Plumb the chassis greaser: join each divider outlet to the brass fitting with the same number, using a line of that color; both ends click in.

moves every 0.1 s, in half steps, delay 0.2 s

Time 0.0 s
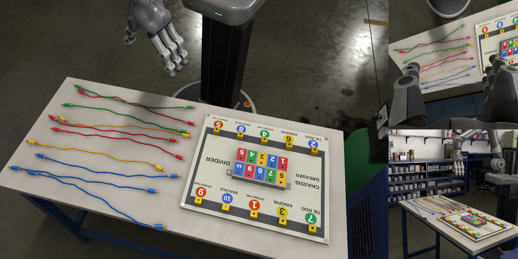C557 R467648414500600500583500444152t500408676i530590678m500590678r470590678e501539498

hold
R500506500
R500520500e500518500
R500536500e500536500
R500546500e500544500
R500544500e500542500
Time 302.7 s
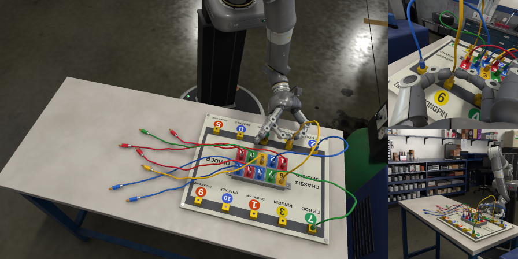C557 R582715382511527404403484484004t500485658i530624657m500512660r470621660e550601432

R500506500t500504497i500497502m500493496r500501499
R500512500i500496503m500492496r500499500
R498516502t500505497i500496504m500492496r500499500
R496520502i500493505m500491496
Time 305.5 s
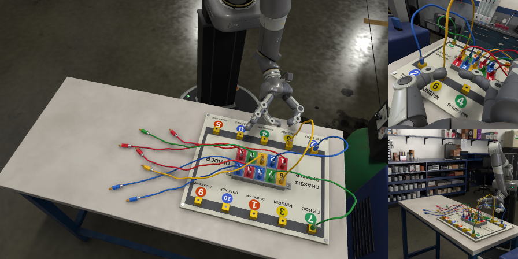C557 R573703390516527405403484479023t500475658i530625657m500521660r470622660e542586441

R400430464500490500500e424426582
R380446484500492500500e429444574
R366458504e434460565
R374468525500494500500e438472561
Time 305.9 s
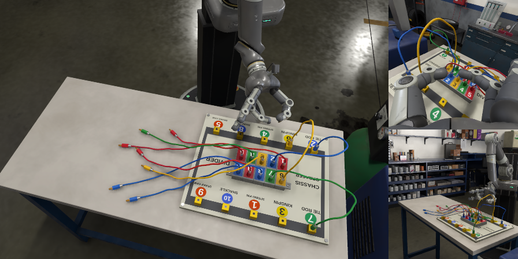C557 R550685381524527407406484471022t500476658i530625657m500521660r470622659e525569459

R388472542500488500500
R396478527500480500500
R395488495502474500500
R392498471510470503500
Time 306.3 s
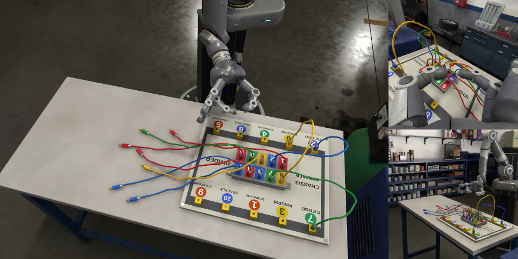C557 R527679388530527409408484465022t500476658i530625657m500521660r470622659e512564471

R392506463521468510500
R398506462534470521500
R408508461543472530500
R415508461548476537500
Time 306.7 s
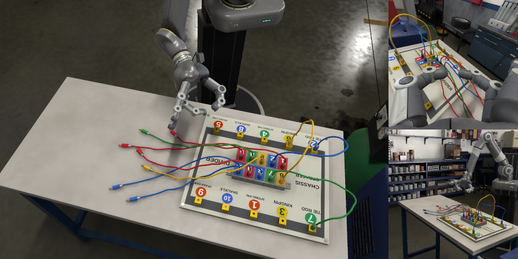C557 R504679382548539422419486443022t500476658i530625657m500521660r470622659e505567471

R417510460551478543500
R422516462549478547500
R430528463545478550500
R440544466542476552500
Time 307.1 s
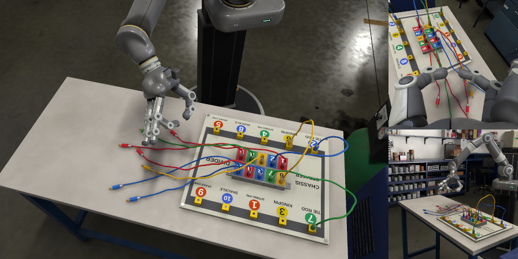C557 R484682375544576452436490424022t500476658i530625657m500521660r470622659e510572462

R449558469538474552500
R455568473531476549500
R457576474522480540500
R464582480515486529500
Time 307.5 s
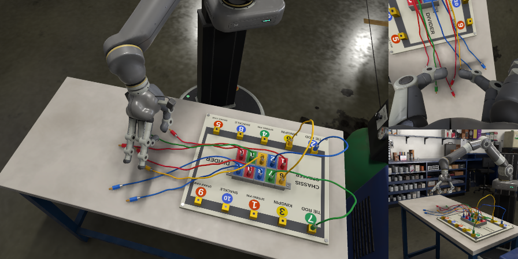C557 R468693368516598485454494411022t500476658i530625657m500521660r470622659e516586445

R470588485508492517500
R479582490503496508500
R490570497
R496552500
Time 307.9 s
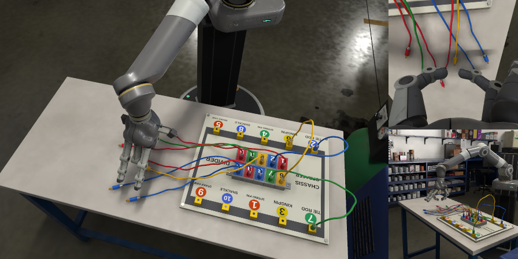C557 R459712364498600496463496407022t500476658i530625657m500521660r470622659e516600436

R498534500
R500518500
R502510500
hold
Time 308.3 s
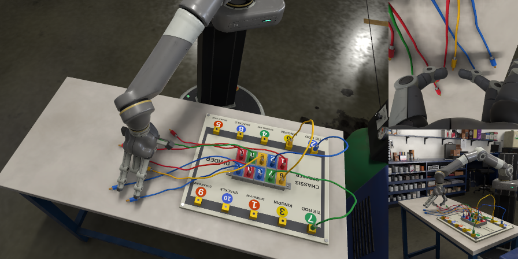C557 R458720364498600496463496407022t500476658i530625657m500521660r470622659e514605434

hold
R500500500
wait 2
R500502500
R502512496502506500500
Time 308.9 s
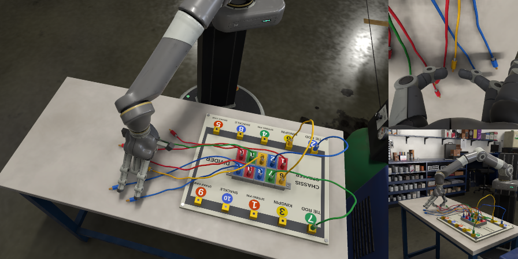C557 R458721364498600496464495407022t500476658i530625657m500521660r470622659e514605434

R501524492506512497500
R499538492506512497500
R497542494504510498500e498546484
R500532498e501532488
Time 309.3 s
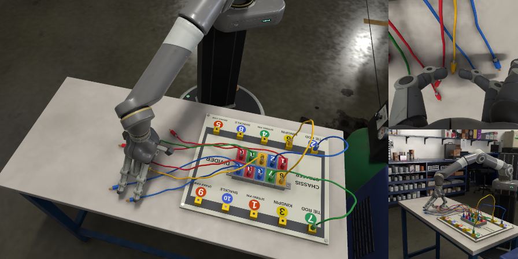C557 R458728362500600499456499410022t500476658i530625657m500521660r470622659e513612432

R502518498e498512496
R500506500
hold
R500502500
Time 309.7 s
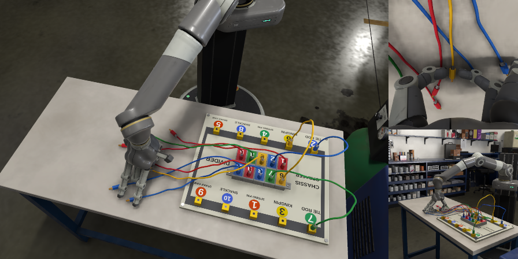C557 R458731362500600500455500411022t500476658i530625657m500521660r470622659e513616430

hold
Rt500505500m500495500r500503497
hold
Rm500495500
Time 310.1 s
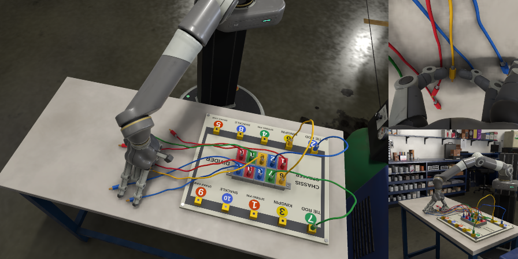C557 R458731362500600500455500411020t500477658i530625657m500520660r470622660e513616430

Rt500504500m500495500r500503497
Rt500503500m500495500
Rt500503500m500495500
Rt500504500m500495500
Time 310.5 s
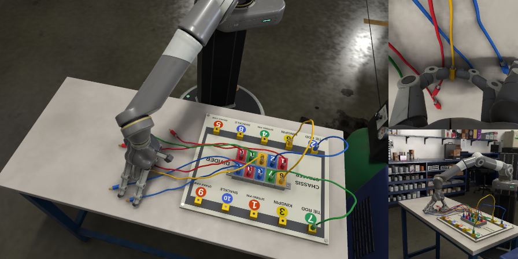C557 R458731362500600500455500411009t500481658i530625657m500514660r470621660e513616430

Rt500504500m500500499
Rt500502499i500499501m500496498r500503497
Rt500503498i500494505m500494497r500501499
R500498500i500493506r500499501
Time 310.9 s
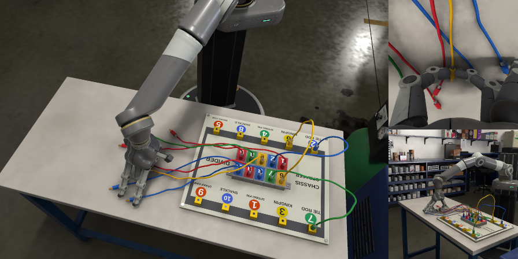C557 R458731362500600500455500411006t500483658i530625657m500513660r470620661e513616430

R500492500i500493506m500493497r500498501
R500484500t500503498i500492506r500498502
R500474500t500504498i500492506m500492496r500496503
R500472500t500505497i500492506m500491495r500492505
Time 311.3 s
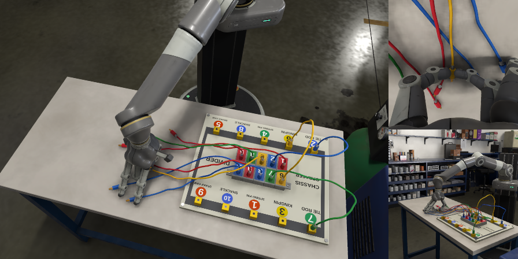C557 R458728362500600499455499410005t500483658i530615665m500511660r470617663e513615430

R500474500i500492505r500493505
R500482500t500506497i500493505m500490495r500492505
R500492500502500500500i500494504r500492505
R500498502i500494503r500492505
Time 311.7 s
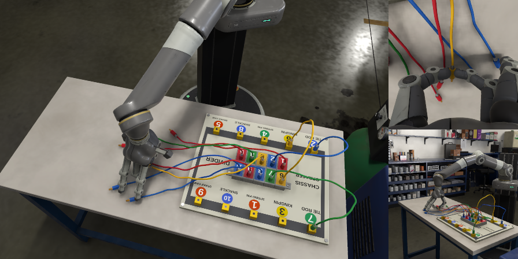C557 R458724362500600499455499410005t500483658i530607670m500511660r470610669e514612431

Ri500497501r500493504
Ri500498501r500495503
R500500500i500496502r500496502
R500496498t500509495i500497501m500486491r500499500
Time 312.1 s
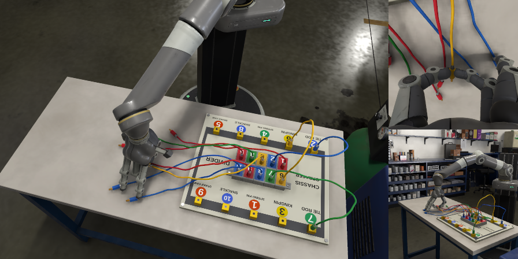C557 R458724362500600500455500410005t500483658i530602673m500511661r470600674e514612431

R502484496i500500499m500485491r500502498
R503466494t500510494i500504498m500484490r500504497
R505450489498500496500i500505498m500483490r500504498
R512436483493500489500t500511494m500482489
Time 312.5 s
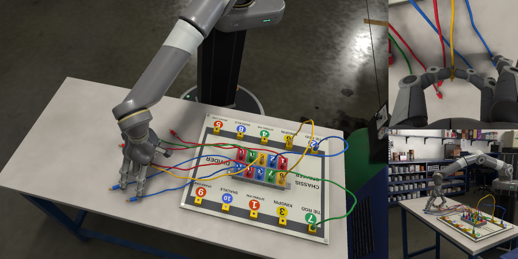C557 R458719361500600500455500410004t500483658i530602673m500511660r470602673e514610432

R522430476490500481500
R537430468485500469500
R552434460480500458500t500512493m500480488r500499500
R564438455477500452500
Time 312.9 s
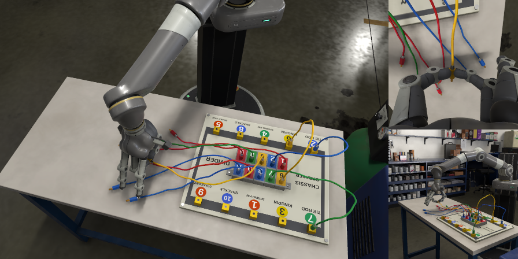C557 R465703354518598490455499411004t500483658i530604672m500511661r470604672e510605436

R573442450475500448500t500513492i500499500m500479486r500498501
R581450447472500447500
R583458449472500447500t500514492i500498501m500478485r500498501
R587470451472500447500t500514491i500497502m500477484r500498501
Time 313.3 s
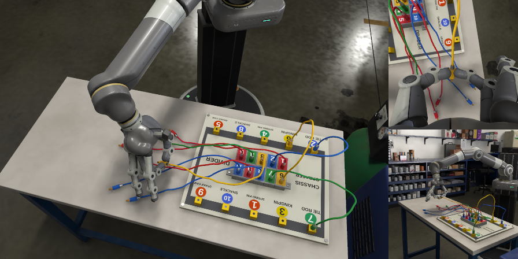C557 R480692344548584475455499411004t500483658i530603672m500511661r470602673e501605439

R594486452472500447500
R598502454473500449500t500515490i500497501m500476483r500497501
R600512455475500452500
R604520459480500462500t500516490i500498501m500475482r500497502e508550479
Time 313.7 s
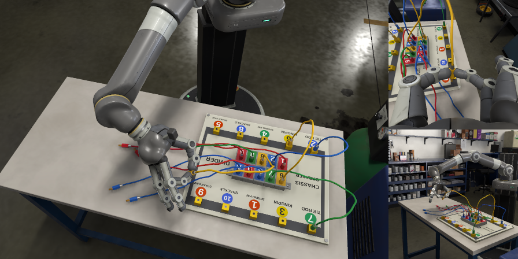C557 R501687333575553461456498410004t500484658i530600674m500511661r470600674e495613439

R609524461485500471500i500497501m500474481r500498501e520542478
R611528464492500481500e526532479
R608532473i500497501r500498501e532516479
R605540481498502498500e540504478
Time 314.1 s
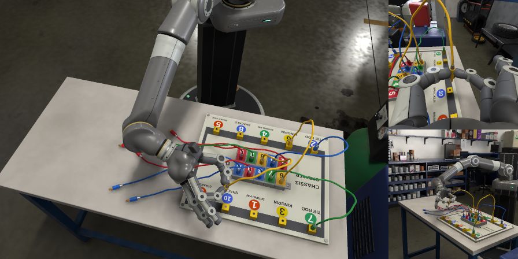C557 R525691325585531457456498410004t500484658i530596675m500511661r470596675e498622434

R601546487
R593554488500502500500
R579560486
R569558483
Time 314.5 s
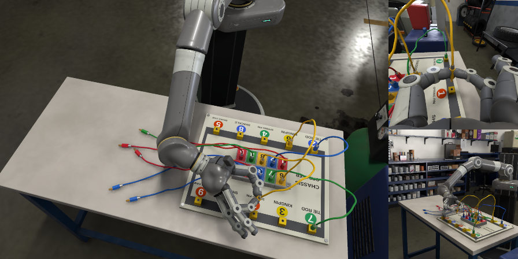C557 R547701321585529457455498411004t500484658i530596676m500511661r470596676e507625430

R562548479
R556536478
R548520477
R538508480
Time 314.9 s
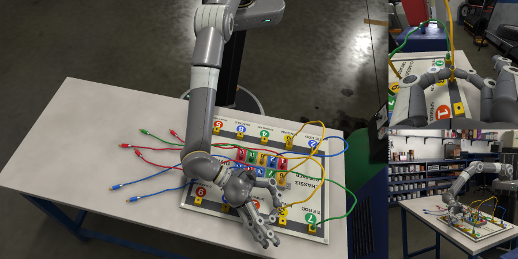C557 R561712316585529457455498411004t500484658i530596676m500511661r470596676e513635426

R523502488
R512500495
R506498495
hold
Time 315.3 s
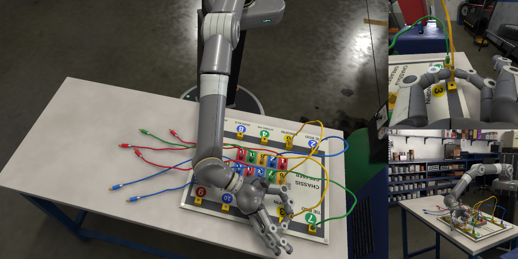C557 R567713313585529457455498411004t500484658i530596676m500511661r470595676e517638425

hold
hold
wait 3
R496508502
R494518503
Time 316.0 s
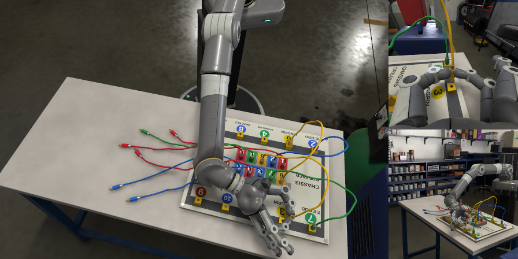C557 R567713313585529456455498411004t500484658i530596676m500511661r470595676e517638425

R496520500
R498514500
R498510502
R496508502
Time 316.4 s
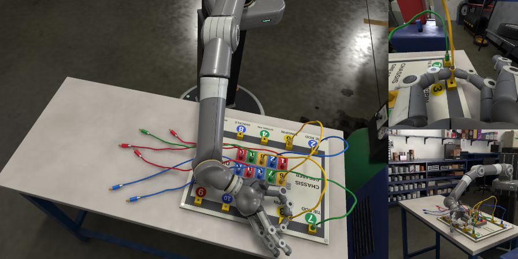C557 R566717313585529456455498411004t500484658i530596676m500511661r470595676e517641425

R494506503
R492506503
R490506505
R488508505
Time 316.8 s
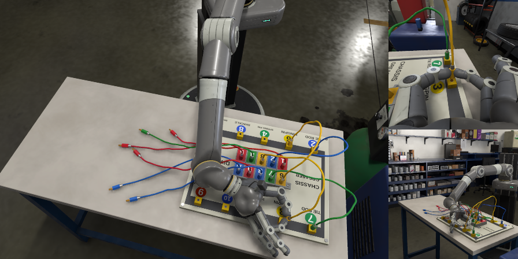C557 R566718314585529456455498411004t500484658i530596676m500511661r470595676e517642425

R486508505
R484510506
R486510503
R492508503
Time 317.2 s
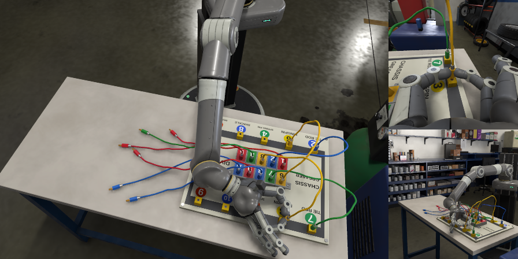C557 R564719314585529456455498411004t500484659i530596676m500511662r470595676e516643425

hold
hold
hold
hold
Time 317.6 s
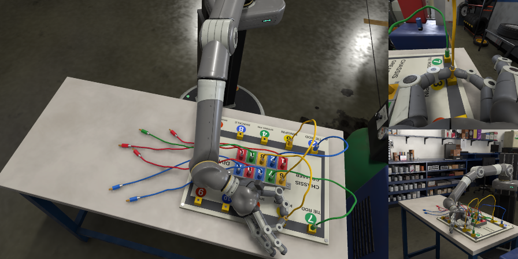C557 R564719314585529456455498411004t500483659i530596676m500511662r470595676e516643425

hold
R494504503t500509495m500485491
R496502502t500501500m500499500
R498500502t500498500m500501500
Rt500497500m500503500
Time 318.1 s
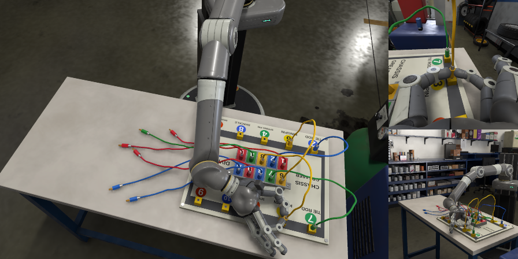C557 R564719314585529456455498411005t500483659i530596676m500512662r470595676e516643425

Rt500496499m500504499
R502498500t500496499i500508496m500507499r500508496
R502494500t500498499i500516491m500505499r500517491
R504488500t500500499i500517490m500502499r500517490
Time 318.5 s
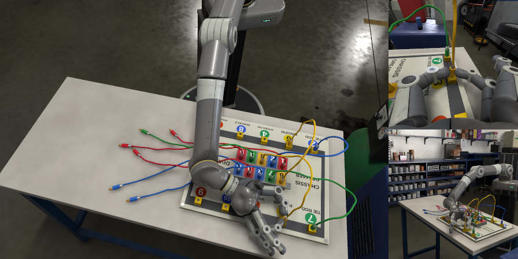C557 R564719314585529456455498411012t500480659i530597675m500515661r470597675e515642425

R504484498i500516490r500516489
R504482498t500506500i500516488m500495500r500515488
R504486500m500494500
R502490500t500505500
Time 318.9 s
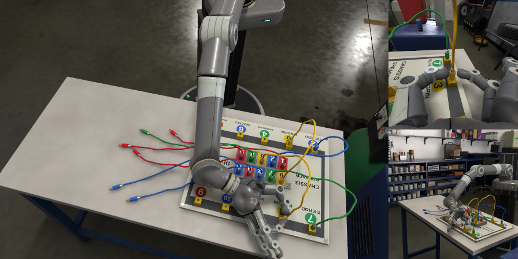C557 R565715314585529456455498411011t500481658i530620661m500516661r470620661e516640425

R502494500t500504500m500494500
Rt500504500m500494500
R500500500t500504500
R498502500t500502498i500500501m500494497
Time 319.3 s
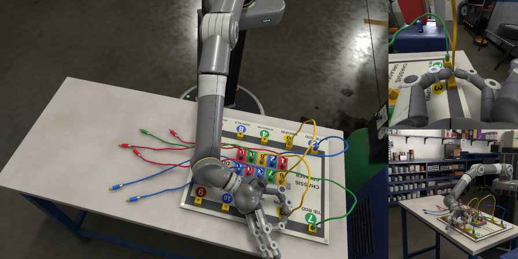C557 R565715314585529456455498411001t500486659i530624657m500510661r470624657e516638425

R498508500t500503498i500497503m500493496r500497503
R498514500t500504497i500495504m500492495
R498518500i500494505m500492496r500495504
R498522502t500505497i500494505m500491495r500494505
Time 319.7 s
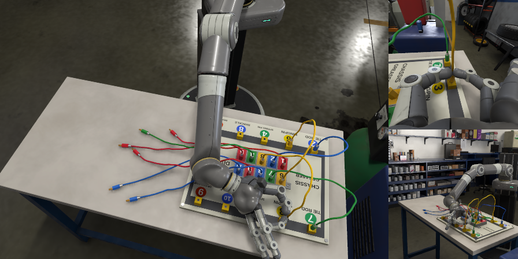C557 R565715314585529456455498411001t500485659i530622659m500510661r470622659e516640425

R496528502t500506497i500495504r500494505
R496532500t500506496i500495504m500490494r500495504
R496530498t500507496i500496503m500489494r500495503
R500524496
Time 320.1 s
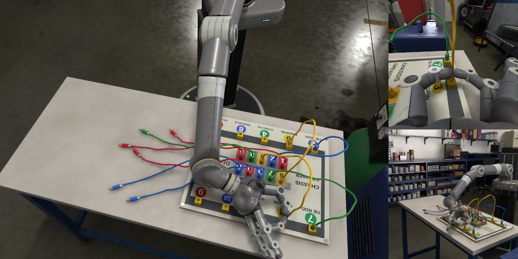C557 R565716314585528456455498411001t500485658i530615665m500509660r470615665e516642425

R502524500t500508496i500497502m500488494r500497502
R504524502
R504524504t500509495i500497502m500487492r500498502
hold
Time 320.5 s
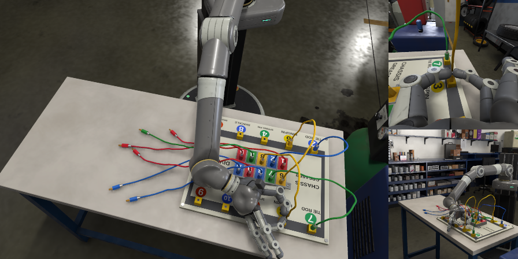C557 R565716314585528456455498411001t500485658i530612667m500509660r470612667e516642425

R504524502t500510495i500497502m500485492r500497502
hold
Ri500497502m500485491r500497501
R504522502t500506496i500502498m500491494r500503498
R504520502t500498499i500510493m500503498r500511492
R502514502t500492500i500515488m500511500r500513490
R496508504t500490500i500513490m500513500r500512491
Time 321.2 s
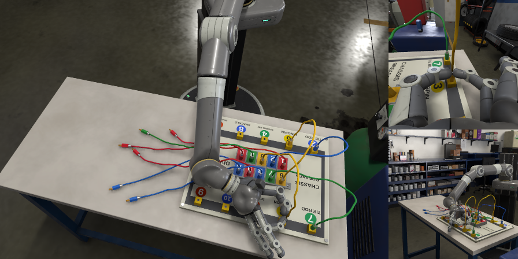C557 R565717314585528456455498411001t500485657i530612667m500510660r470612667e516641425

R483500508t500489502m500511501r500508494
R469488511m500505500
R451472515t500498500
R438470521t500501500
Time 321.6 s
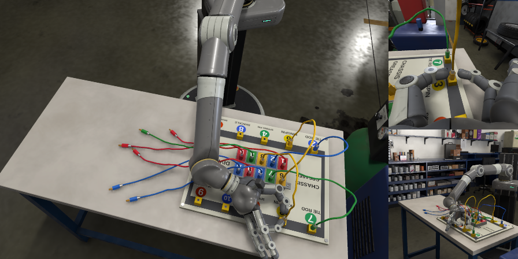C557 R561716315585529456455498411023t500475658i530624657m500522660r470625657e514639426

R428464522
R420458524502498500500
R416448527
R413442531e466458522
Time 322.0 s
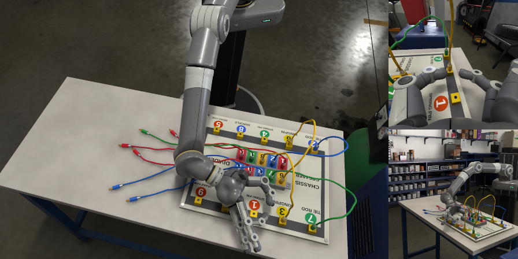C557 R546708320585530456455498411023t500476658i530625657m500522660r470625657e506631429

R410438540e464452526
R409438550
R410440560
R412444567502500504500
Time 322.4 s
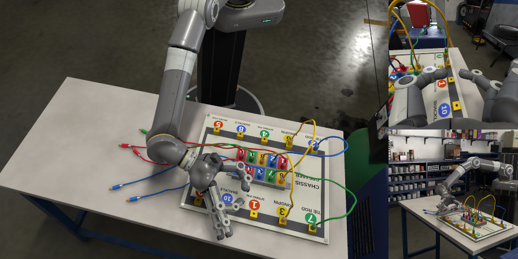C557 R528696327585530456455498411022t500476658i530625657m500522660r470625657e497619436

R419452575507504513500
R428460580513508525500
R440476583520512534500
R450488584524514542500
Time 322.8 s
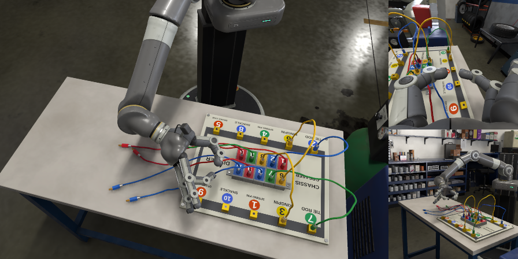C557 R507684345579540454451498413022t500476658i530625657m500522660r470625657e493600447

R455496587531516549500
R453502593538518556500
R456506595542520558500
R455512593544520556500
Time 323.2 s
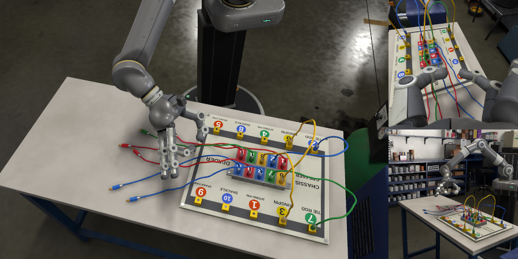C557 R496684365553574458440497420022t500476658i530625657m500522660r470625657e508576458

R457528587544520554500
R460544577544522552500e593490484
R467562566539518542500
R474578555532514533500
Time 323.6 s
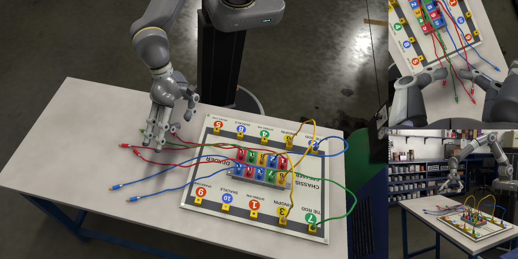C557 R486689383519595477430496429022t500476658i530625657m500522660r470625657e527567461

R475588547522512522500
R480592538511508513500
R487582526505502506500
R492568517502500502500
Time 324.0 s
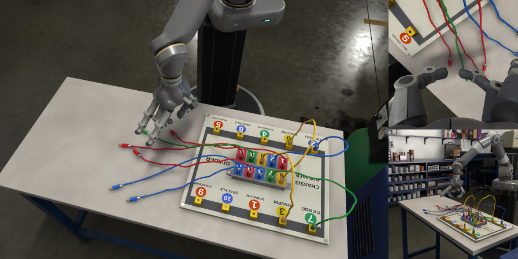C557 R480706395498600495423495436022t500476658i530625657m500522660r470625657e533574452

R495548509
R498530504
R500516504
R500508502
